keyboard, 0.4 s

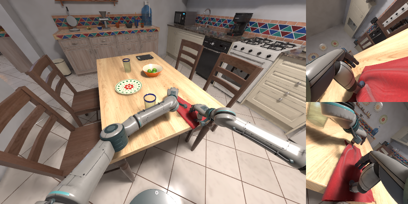R 262 519 424, -7 97 25, -26 -26 93, 47, tips 14 18 121, 21 80 123, 4 80 123, -13 80 120, -27 82 106. L 167 508 607, 14 82 56, -19 58 -79, 54, tips 13 -11 119, 21 -80 123, 3 -80 123, -13 -81 120, -28 -82 106. Camera 540, 0 69 73, 100 0 0

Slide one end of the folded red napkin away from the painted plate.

R> a14 s11 e2 z7 thumb 1 2 -1 L> d9 w1 e1 z6 thumb 1 1 -1
